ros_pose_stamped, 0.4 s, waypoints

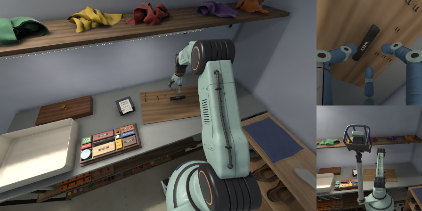R 590 -145 137, 1 0 -100, 100 -10 1, 51, tips 0 -33 146, 29 17 146, -29 16 146. Base. Head -19 53. Camera 38 186 765, 57 -19 -80, -32 -95 0
pose: {position: {x: 0.5898, y: -0.1451, z: 0.1374}, orientation: {x: 0.741, y: 0.671, z: 0.004, w: 0.003}}
gripper: {position: 0.0510}
thumb: {thumb_x: 0.0000, thumb_y: -0.0333, thumb_z: 0.1462}
index: {index_x: 0.0294, index_y: 0.0166, index_z: 0.1463}
middle: {middle_x: -0.0290, middle_y: 0.0165, middle_z: 0.1460}
base: {forward: 0.0000, left: 0.0000, turn_left: 0.000}
head: {pan: -0.323, tilt: 0.921}

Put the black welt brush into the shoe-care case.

pose: {position: {x: 0.5995, y: -0.1887, z: 0.1372}, orientation: {x: 0.755, y: 0.656, z: 0.004, w: 0.005}}
gripper: {position: 0.0514}
thumb: {thumb_x: 0.0000, thumb_y: -0.0335, thumb_z: 0.1463}
index: {index_x: 0.0295, index_y: 0.0165, index_z: 0.1461}
middle: {middle_x: -0.0294, middle_y: 0.0166, middle_z: 0.1461}
base: {forward: 0.0000, left: 0.0004, turn_left: 0.000}
